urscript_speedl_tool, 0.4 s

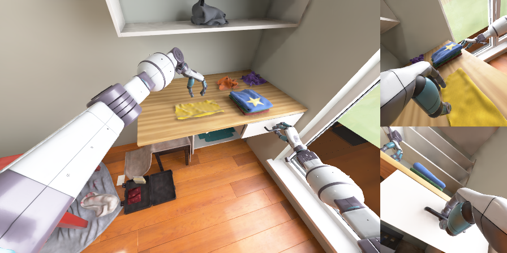R 591 644 596, -20 45 87, -9 -89 45, 0, tips 22 50 152, 30 63 152, 7 66 152. L 46 451 732, 8 99 -7, -97 6 -25, 46, tips 21 -25 153, 30 -91 155, 6 -91 154. Base. Head 0 46. Camera 1351, 0 72 69, 100 0 0

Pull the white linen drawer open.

speedl(in_tool([-0.002, -0.007, -0.013, 0.00, 0.00, 0.00]), a=5) # right
rq_move(255) # right
set_thumb([0.001, 0.004, -0.002]) # right
set_index([0.000, 0.000, 0.000]) # right
set_middle([0.000, -0.006, -0.002]) # right
speedl(in_tool([0.000, 0.000, 0.000, 0.00, 0.00, 0.00]), a=5) # left
rq_move(156) # left
set_thumb([0.000, 0.000, 0.000]) # left
set_index([0.000, 0.000, 0.000]) # left
set_middle([0.000, 0.000, 0.000]) # left
set_base([0.000, 0.000, 0.000])
set_head([0.00, 0.00])
